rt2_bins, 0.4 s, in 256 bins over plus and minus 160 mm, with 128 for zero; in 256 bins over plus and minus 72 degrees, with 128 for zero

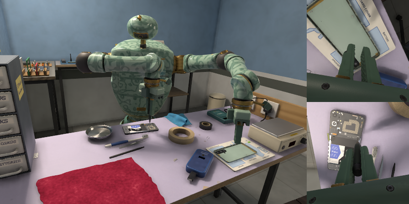R 525 29 98, 1 -1 -100, 78 63 1, 11. L 712 343 71, 13 2 -99, 91 -40 11, 12. Base. Camera 1282 -34 419, -94 9 -34, 8 100 5

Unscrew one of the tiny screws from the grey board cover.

0 128 127 128 130 128 41 255 128 128 128 128 128 128 227 128 128 128
